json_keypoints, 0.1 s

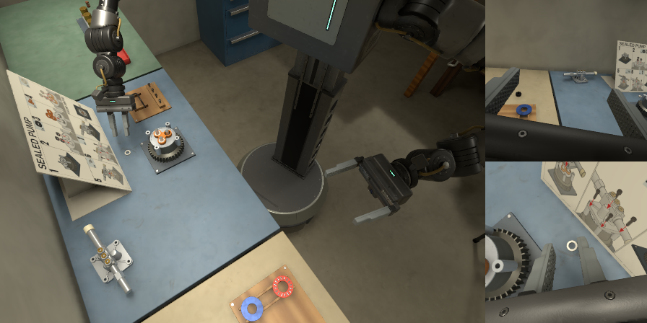R 576 -361 91, 47 41 -78, 66 -75 0, 28. L 457 331 304, 84 -54 -7, -55 -84 -5, 110. Base. Camera 811 323 868, -43 -32 -84, -61 79 1
{"right": {"points": [520.4, -409.5, 185.6, 560.6, -342.4, 91.4, 592.3, -378.7, 91.5]}, "left": {"points": [356.9, 396.2, 312.7, 421.9, 276.8, 300.9, 492.9, 385.4, 307.8]}, "base": [0.0, 0.0, 0.000]}

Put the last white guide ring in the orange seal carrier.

{"right": {"points": [527.3, -406.7, 159.1, 567.3, -340.0, 64.6, 599.2, -376.1, 64.9]}, "left": {"points": [357.1, 396.3, 312.6, 422.0, 276.9, 300.8, 493.0, 385.6, 307.7]}, "base": [-0.1, 0.0, 0.000]}
